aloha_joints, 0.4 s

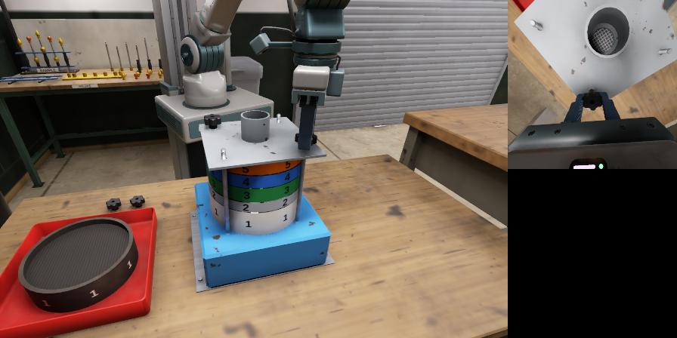R joints -12 38 -29 84 19 63 118, 631 -70 275, 0 0 -100, -66 75 0, 33. Torso joints 546. Base. Camera 942 -386 461, -72 48 -50, 55 83 1
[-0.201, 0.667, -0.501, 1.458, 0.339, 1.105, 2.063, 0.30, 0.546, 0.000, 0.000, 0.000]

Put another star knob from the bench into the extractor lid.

[-0.280, 0.694, -0.625, 1.460, 0.416, 1.122, 2.539, 0.41, 0.546, 0.000, 0.000, 0.000]
